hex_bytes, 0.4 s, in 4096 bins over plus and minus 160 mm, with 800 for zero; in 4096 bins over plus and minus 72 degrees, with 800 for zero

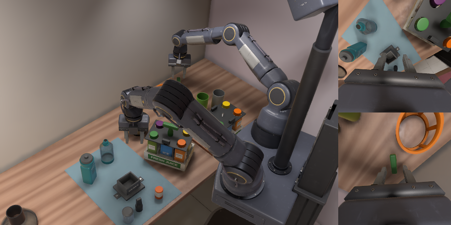R 92 1236 1597, 0 100 0, -100 0 0, 46. L -96 1131 1041, 0 100 0, 100 0 1, 46. Base. Camera 2092, 2 68 73, 100 -4 0

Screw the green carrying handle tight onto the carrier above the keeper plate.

807803835800800800952800800800800800800947800800800
